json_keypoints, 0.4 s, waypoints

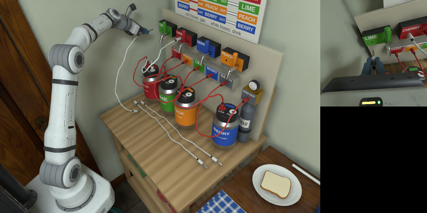R 825 160 438, 79 -20 -58, -33 -93 -14, 14. Base. Camera -83 -614 966, 57 47 -67, 56 -82 -9
{"arm": {"points": [729.7, 183.6, 507.0, 830.5, 175.9, 440.1, 819.1, 144.0, 435.4]}, "base": [0.0, 0.0, 0.000]}

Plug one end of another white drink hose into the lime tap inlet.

{"arm": {"points": [783.2, 170.1, 477.9, 882.1, 156.6, 410.6, 875.4, 137.5, 407.6]}}
